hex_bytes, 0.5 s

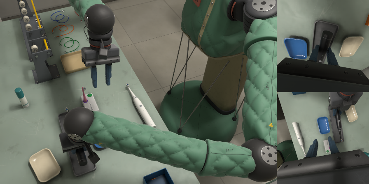R -122 671 616, -4 94 -35, -90 -18 -39, 34. L -197 816 450, -20 97 17, -92 -12 -38, 27. Camera 869, 0 76 65, 100 0 0

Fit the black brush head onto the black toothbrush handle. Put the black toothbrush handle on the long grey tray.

7FF800800800800800B058487D3946800800800FFF
